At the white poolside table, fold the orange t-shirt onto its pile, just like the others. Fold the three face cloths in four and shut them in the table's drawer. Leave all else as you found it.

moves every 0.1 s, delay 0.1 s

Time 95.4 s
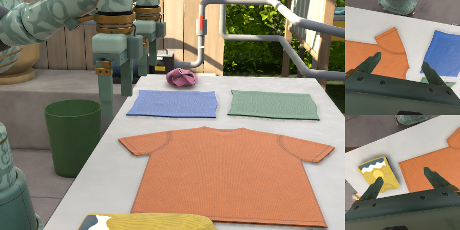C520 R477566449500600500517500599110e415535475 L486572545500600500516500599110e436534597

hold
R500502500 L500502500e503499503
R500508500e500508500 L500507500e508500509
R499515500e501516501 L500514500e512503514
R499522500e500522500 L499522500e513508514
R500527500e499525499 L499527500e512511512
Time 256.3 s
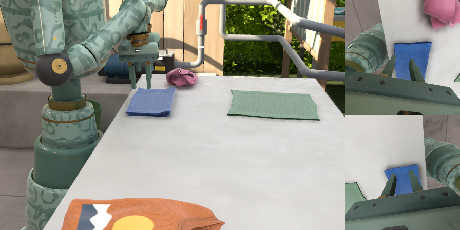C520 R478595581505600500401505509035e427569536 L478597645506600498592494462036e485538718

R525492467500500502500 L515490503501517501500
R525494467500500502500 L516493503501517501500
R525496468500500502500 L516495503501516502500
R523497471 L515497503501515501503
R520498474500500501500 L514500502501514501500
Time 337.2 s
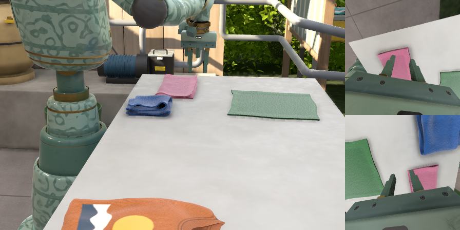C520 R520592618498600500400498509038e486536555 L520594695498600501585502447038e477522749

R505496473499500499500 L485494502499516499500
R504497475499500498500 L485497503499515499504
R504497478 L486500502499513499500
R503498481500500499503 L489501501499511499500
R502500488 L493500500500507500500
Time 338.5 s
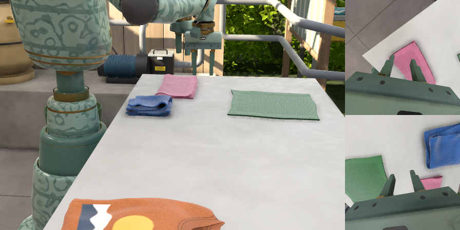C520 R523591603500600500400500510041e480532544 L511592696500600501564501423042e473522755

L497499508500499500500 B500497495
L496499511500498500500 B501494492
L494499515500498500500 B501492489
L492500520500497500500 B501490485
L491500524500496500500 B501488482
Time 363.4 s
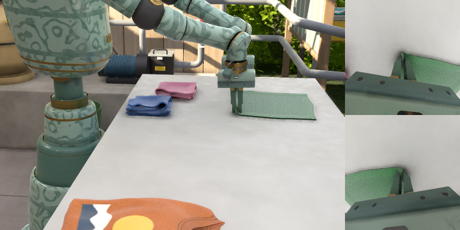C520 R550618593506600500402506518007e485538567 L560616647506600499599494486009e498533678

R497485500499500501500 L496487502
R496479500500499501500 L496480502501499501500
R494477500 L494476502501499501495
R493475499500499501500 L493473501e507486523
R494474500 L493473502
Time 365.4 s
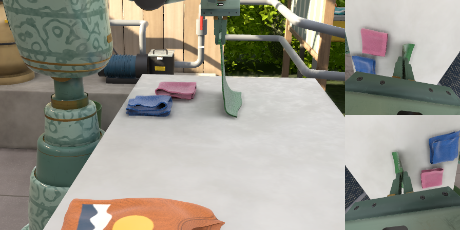C520 R535564594502600500401502511007e487522540 L543562648502600500599498490003e504506710

R491477501500499501500 L490477502
R491479501 L491479502500499501500
R492481500500499501500 L492482501501499501500
R495489500 L495489501
hold
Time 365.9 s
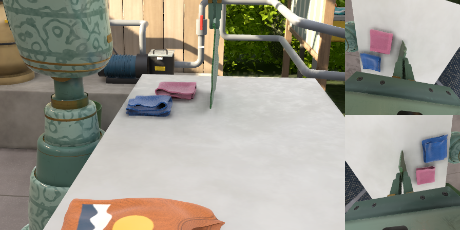C520 R530553595500600500400500509007e488513537 L538551649500600500600500491003e504498713

hold
hold
L499499500
B500497500
L500499500500500500500 B500490500
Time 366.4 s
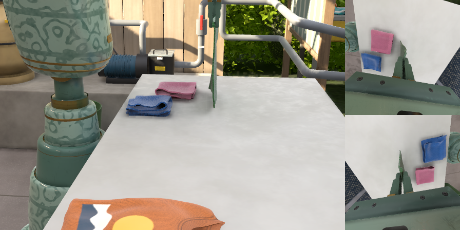C520 R530553595500600500400500509007e489513537 L538551649500600500600500491003e504497713

B500482500
B500474500
L499500498 B500467500
B500461500
B499455500
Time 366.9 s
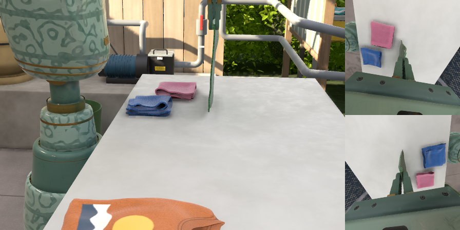C520 R529553582500600500400500509007e488513527 L537551636500600500600500491003e503497702

B499450500
B500445500
B500442500
B500440500
B499439499
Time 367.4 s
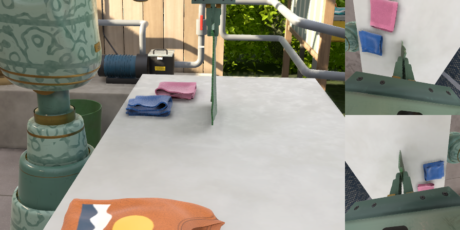C520 R527553554500600500400500509007e485513500 L534551608500600500600500491003e500498675

B499439499
R499499499 B500440500
B500441500
B500444500
B500449500
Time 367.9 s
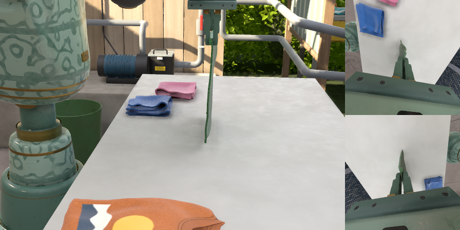C520 R523553522500600500400500509007e482513468 L531551576500600500600500491003e497498643

B500454500
B499459500
B499465500
B500472500
B500480500
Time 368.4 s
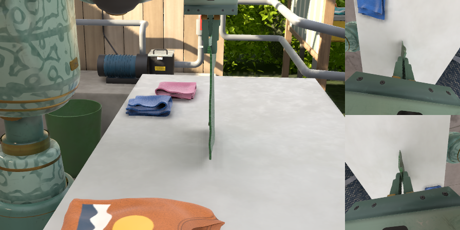C520 R521553500500600501400500509007e479513444 L529551554500600500600500491003e495498620

B500488500
hold
hold
hold
hold
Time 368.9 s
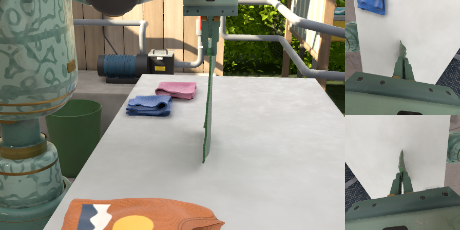C520 R521553496500600500400500509007e479513438 L529551550500600500600500491003e494498614

hold
hold
hold
hold
hold
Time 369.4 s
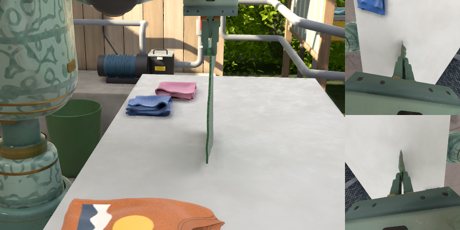C520 R521553496500600500400500509007e479513438 L529551550500600500600500491003e494498614

hold
hold
hold
hold
hold
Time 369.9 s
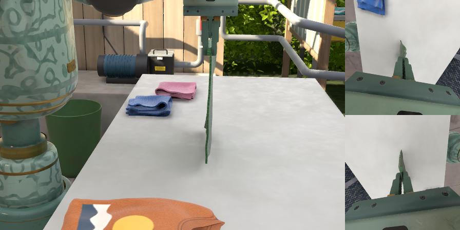C520 R521553496500600500400500509007e479513438 L529551550500600500600500491003e494498614

hold
hold
hold
R499500501
R497503503500500499500 L497501503500500499500
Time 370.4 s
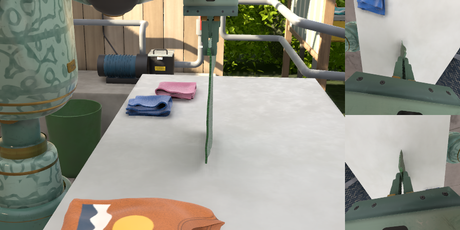C520 R521553496500600500400500509007e479513438 L529551550500600500600500491003e494498614

R494506506499500498500 L494503507500500498500
R491508508499500498500 L491506508500500498500
R489509509499500498500 L490508509500500498500
R486510508500499497500 L487510509500500497500
R484511508500500497500 L484511509500500497500
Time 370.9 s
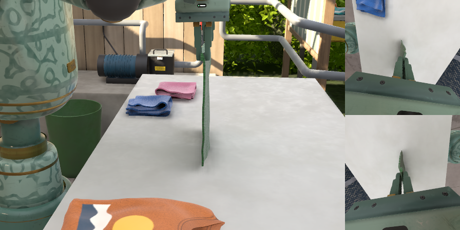C520 R517557500503600499400503509007e478515439 L525554553504600500599496491003e493499618

R481512508500500497500 L481511508500500497500
R479513508499500497500 L479512508500500497500
R478514506499500498500 L477514507500500498500
R477515505500500498500 L476514506500500498500
R476516505500500498500e493515497 L476515505500500498500
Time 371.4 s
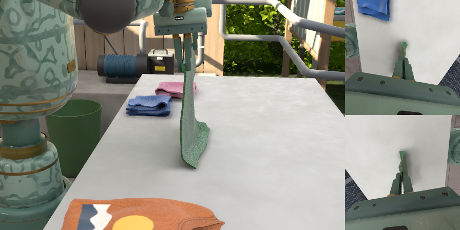C520 R506564503509600499401509509007e476520437 L514561557509600499599491490003e489503626

R474517505500500498500 L474516505500500498500
R474517504 L473517505
R474518504500500499500 L474517504499500499500
R475519503 L475517503
R476518502 L476518503
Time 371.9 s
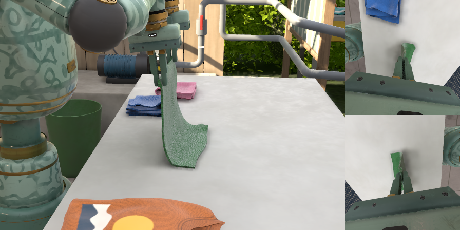C520 R493573506512599499401512509007e473527435 L501571559512599499599488491003e485508631

R477518502 L477518503
R478518502500500501500e491516501 L478517503501499501500
R479518502 L479517502501499502500
R480517502500500502500 L479517502500500502500
R482516501500500503500 L482515502500500502500
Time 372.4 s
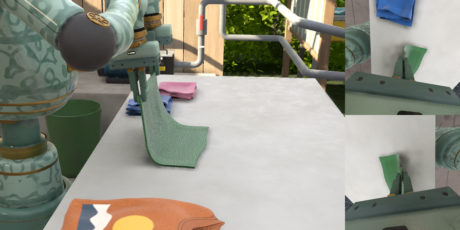C520 R481583507511599500401511509007e468535435 L489580561510599499599490491003e483514632

R484515502500500503500 L484514502500500503500
R485513501500500503500 L485513502500500504500
R486512501500500504500 L486512502501500504500
R488511501500500505500 L488511501501500505500
R490510501500500506500 L490510501501500505500
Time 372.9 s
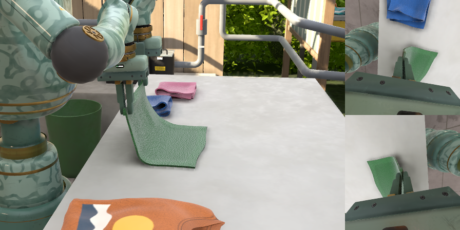C520 R473590507504600500401504509007e465540435 L481588561504600500600496491003e481519633

R494506500 L494505501
L497501501500500501500
hold
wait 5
L501500500
R505500499500500502500 L507500498500500502500
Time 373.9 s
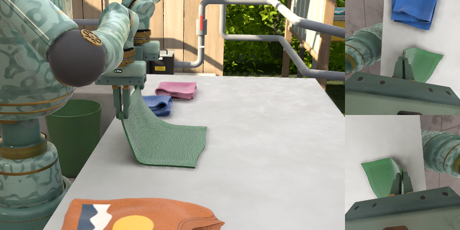C520 R471592507500600500400500509007e464541435 L479590562500600500600500491003e481521633

R511500497501500503500 L513500497500500504500
R516500496501500504500 L517500497501500504500
R516502496500500505500 L519501497501500504500
R517503496500500505500e501501502 L521502496501500505500
R518504496501500505500 L522504496500500505500
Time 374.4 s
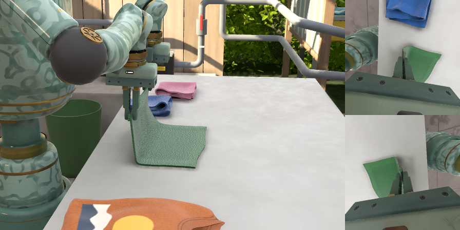C520 R477593506494600500401494509007e464540435 L486590560494600501599506491003e483520630

R519505496501500505500 L523505496500500505500
R519506496500500505500 L523506496501500506500
R519507495500500506500 L523508496501500506500
R519509495501500506500 L523510496501500506500
R519510496501500506500 L522512496501500505500
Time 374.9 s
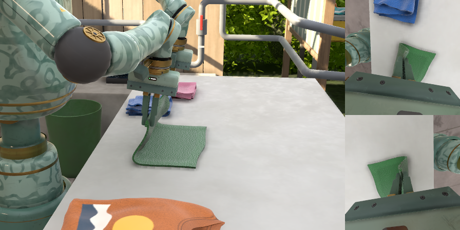C520 R487596504484599501402484509007e466540438 L498593558484599501598517491003e486521624

R517512496500500506500 L522513496501500505500
R516513496500500505500 L520514497501500505500
R515514496501500505500 L519515498501500506500
R513515497501500505500 L516517498501500505500
R511516497500500505500 L514518498501500505500
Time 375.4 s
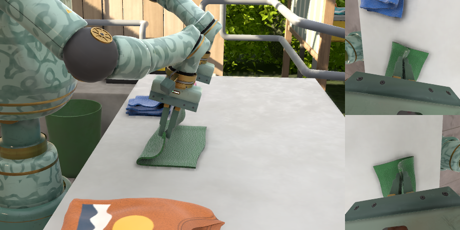C520 R496603503473596503404473509007e468541444 L510600556473596503596527492003e489525614

R509516497500500504500 L512518499501500504500
R507516498500500504500 L509519499500500504500
R504515498500500504500 L506518499501500504500
R502513499500499503500 L503516500501500504500
R501508499500499502500 L502509501
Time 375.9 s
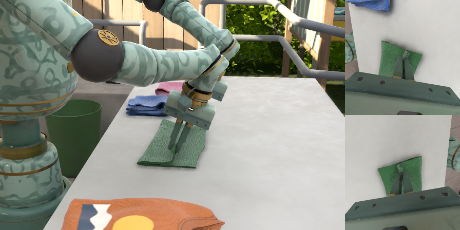C520 R501611502464593504407464509007e469544451 L516610555464593503593536492003e489531602

R500503499 L500503501
hold
hold
R500501499499500500504 L501500501501500500510
R501501499499500500515 L501500501501500500519
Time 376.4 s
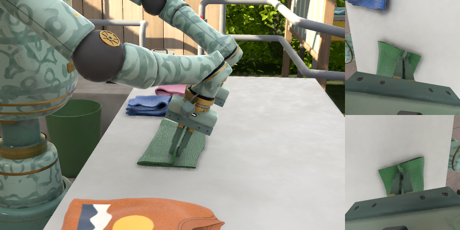C520 R501613502462593504408462508007e469544453 L516612555463593503592537492003e489532599

R502501500 L501500499
R503501500500500499500 L501500499
R506500499500500497500 L503500499499500497500
R508499499499500494500 L505500499499500494500
R510499499499500493500 L507499499499500493500
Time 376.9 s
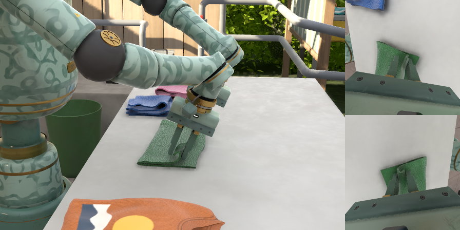C520 R503614501464593503407464508022e469544454 L518612555464593504593536492022e489532599

R510499499499500493500 L507499499499500493500
R510499499499500492500 L507499499499500493500
R510499499499500492500 L507500499499500492500
R509500499500500493500 L507500500499500492500
R509498499500500493504 L506498500499500493504
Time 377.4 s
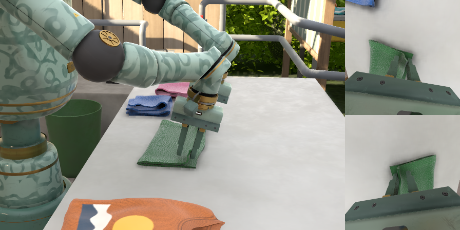C520 R509614501477597502403477509022e469544452 L521612555477597502597524491022e489531603

R506492499499500493500 L504492500499500493500
R503485499499500493504 L503486501500500493504
R501481499499500493500 L502482501500500493500
R500480497499500493500 L501482501499501493500
R498477493500500495500 L499484501499505496500
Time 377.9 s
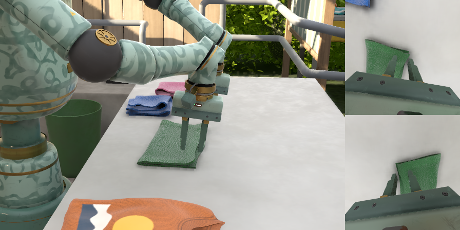C520 R512609500489599501401489509030e469542448 L524607555490599501599511491030e489528609

R495474487500500498503 L498486503499509498503
R491471480500500499500 L496487503499513499500
R487470476 L495486504499515499500
R483471471500500499500e488487467 L493485505500516499500
R480473467500500499503e483487464 L492485505500517499504
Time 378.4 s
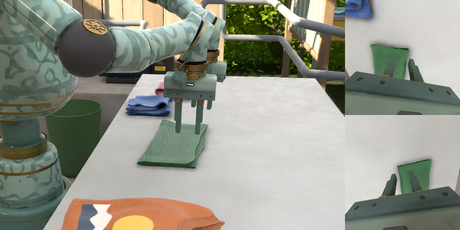C520 R508595492495600501400495509033e467536435 L522600556495600501596505473033e489525615

R476477464 L490486505499517499500
R474480463499500500500 L488487505499517498500
R473484462499500499500 L486490506499517498500
R473486462500500499503 L485492507499517499504
R473489464500500499500 L485495506499516499500
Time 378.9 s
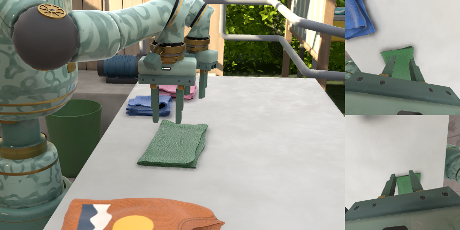C520 R497583473498600500400498509036e455529415 L517593559498600501583502445037e487521622

R475492466 L486498505500515499500
R477494469 L486500505500514499500
R480496473500500500500 L488501504499512499500
R488497484 L492500502499507500500
L497500501
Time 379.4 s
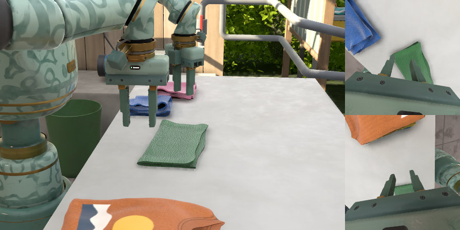C520 R484579456500600500400500509039e438521401 L509592562500600500566500424041e484521628

hold
R500500500
L500500500500501500500
L500503498500505500500
L500507497499509499500
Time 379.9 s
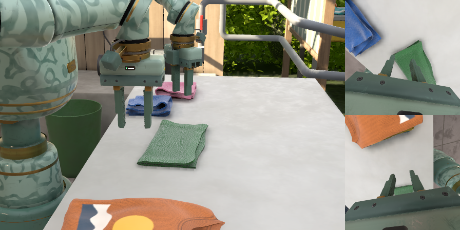C520 R483578455500600500400500509039e436520400 L509592562500600500564500423041e483522628

L500510496498512499500
L500511497498513499500
L500512497498514500500
L500513497497515499500
L500514497497516499500
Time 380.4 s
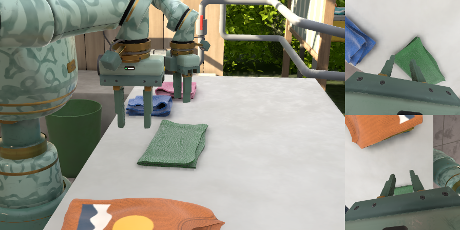C520 R483578455500600500400500509039e436520400 L509598560500600497546497411041e483525627

L500514497497517499500
L500514497498517499500
L500514498498517499500
L500515498497517499500
L500515499497517499500
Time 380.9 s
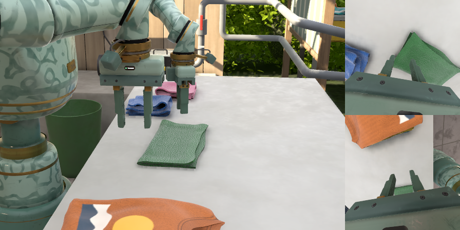C520 R483578455500600500400500509039e436520400 L509606558500600493516493402041e481530626

L499514499497516499500
L500513499497515499500
L499513499498511500500
L499512499499507500500
L499511499
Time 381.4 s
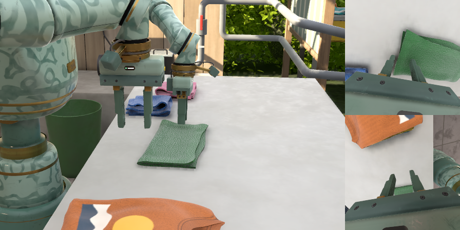C520 R483578455500600500400500509039e436520400 L509613558498599488489488401041e479534625

L499510500
hold
hold
hold
L500502499500500500497
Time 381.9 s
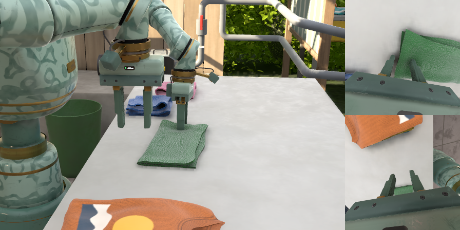C520 R483578455500600500400500509039e436520400 L509617558498599488486488402041e478536624

L500502498
L499501496500500500494
L499501496500500500489
L499501496
L499501497500500500492
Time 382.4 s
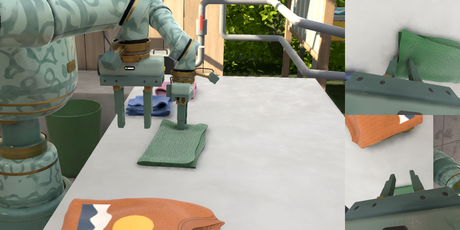C520 R483579455500600500400500509039e436520400 L509617556498599488486488402027e478536623

L499501497
L499502497501500500492
L499502496
L499502496500500500493
L498502497
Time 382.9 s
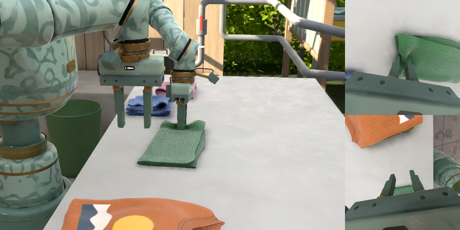C520 R483578455500600500400500509039e436520400 L509616554499599488485488402014e479537622

L498502497500499501493
L499502498500499501493
L499502499500500500494
L499502500500500500494
L499502500501500500494
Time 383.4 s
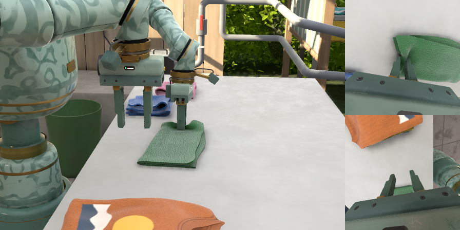C520 R483578455500600500400500509039e436520400 L509616553499599488485488402012e479537621

hold
hold
L499495499
L499487498
L499482496
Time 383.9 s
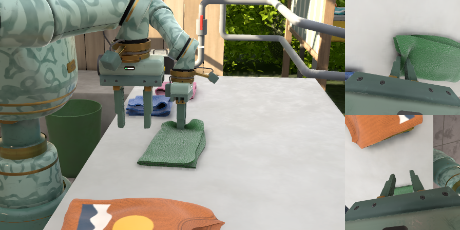C520 R483579455500600500400500509039e436520400 L509615553499599489485488402012e480536621

L499479495500500500495
L499478492500500500495
L498478489500500500495
L497479485502500500500
L497480482505500500500
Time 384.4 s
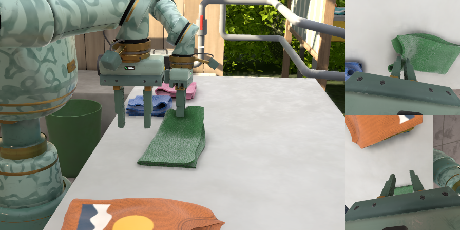C520 R483578455500600500400500509039e436520400 L508604549499599489485489402010e482532621

L496481479506500499500
L495482477506500499500
L495485475506500499500
L495488473506500499500
L494491471506500499500
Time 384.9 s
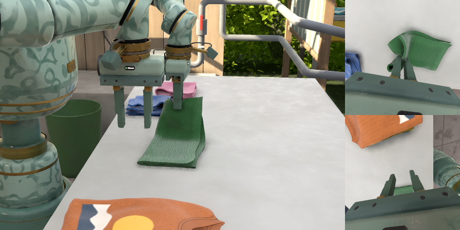C520 R483578455500600500400500509039e436520400 L506595537500600500485500401009e490527608

L494494471506500499500
L494499472506500499500
L494502472506501499500
L494505474506501499500
L495508476506500499500
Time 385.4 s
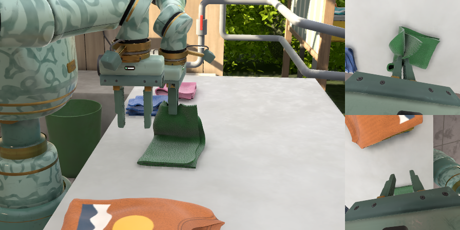C520 R483578455500600500400500509039e436520400 L503594522502599511485512402006e493524588

L495512478506500499500
L496514481506500499500
L497516485506501499500
L497517487505501499500
L497518490505500498500
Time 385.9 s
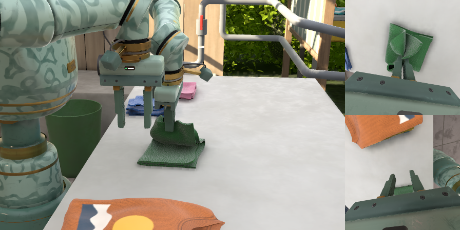C520 R483578455500600500400500509039e436520400 L502601511503597523484523404006e489527569

L498518493505500498500
L498518496504501499500
L499516498504501499500
L499510499
hold
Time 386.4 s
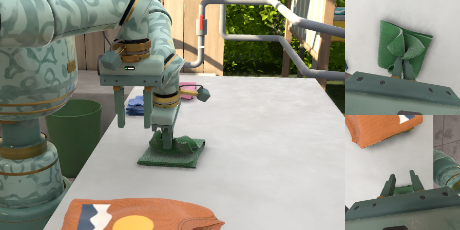C520 R483578455500600500400500509039e436520400 L501610509505595531484531406006e482532558

hold
hold
hold
L499500497
L499501494499499500500
